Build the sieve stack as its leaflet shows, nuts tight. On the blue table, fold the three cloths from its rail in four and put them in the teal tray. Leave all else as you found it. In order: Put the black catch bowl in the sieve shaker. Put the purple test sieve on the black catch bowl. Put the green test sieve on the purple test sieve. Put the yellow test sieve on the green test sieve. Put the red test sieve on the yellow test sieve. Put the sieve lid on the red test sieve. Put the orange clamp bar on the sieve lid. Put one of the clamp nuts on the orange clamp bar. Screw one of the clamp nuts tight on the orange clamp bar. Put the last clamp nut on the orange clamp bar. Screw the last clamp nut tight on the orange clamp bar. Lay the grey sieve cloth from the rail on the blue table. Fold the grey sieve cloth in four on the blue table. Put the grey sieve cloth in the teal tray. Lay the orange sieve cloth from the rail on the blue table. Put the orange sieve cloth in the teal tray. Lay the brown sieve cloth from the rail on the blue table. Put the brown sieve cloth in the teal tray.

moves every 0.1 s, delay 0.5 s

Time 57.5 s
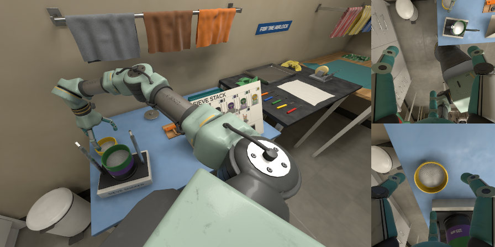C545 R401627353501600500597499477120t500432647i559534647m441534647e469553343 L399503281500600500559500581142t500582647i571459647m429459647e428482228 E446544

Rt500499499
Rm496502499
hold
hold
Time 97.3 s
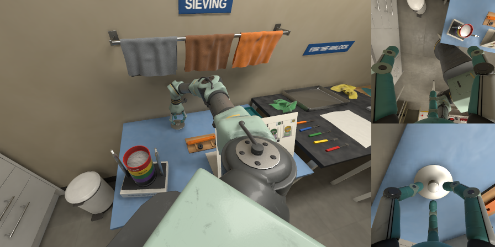C545 R487656416500600500537500407043t500470646i525515646m475515646e527569364 L399503281500600500559500581142t500582647i571459647m429459647e427482228 E446544

hold
hold
Rt500504500i498498501m502498501
Rt500512500i490494500m509494500
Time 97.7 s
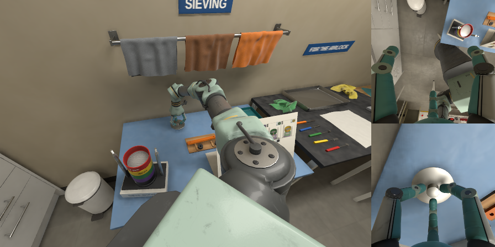C545 R488660416501600500537500407032t500475645i520511645m480512645e525571364 L399503281500600500559500581142t500582647i571459647m429459647e427482228 E446544

Rt500512500m510494500
Rt500507500i492495500m508495500
Rt500503497i494496496m506497496
Rt500508494i488492492m512493492
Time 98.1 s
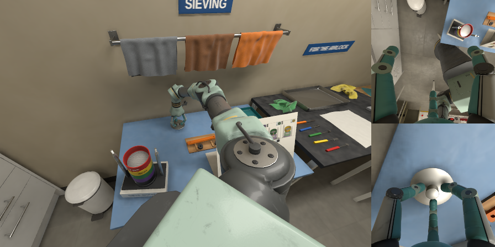C545 R488661416501600500537500407038t500472647i523514646m477514646e525572364 L399503281500600500559500581142t500582647i571459647m429459647e427482228 E446544

Rt500513492i483490488m516491488
Ri484492491m515491491
Rt500512494
hold
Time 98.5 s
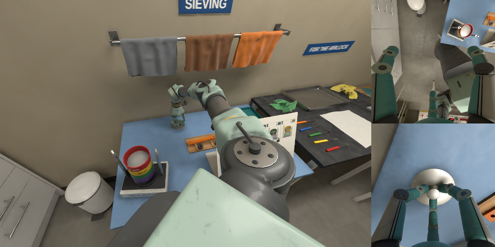C545 R488661416500600500537500407024t500480648i517510648m483510648e525571364 L399503281500600500559500581142t500582647i571459647m429459647e427482228 E446544

hold
hold
hold
hold
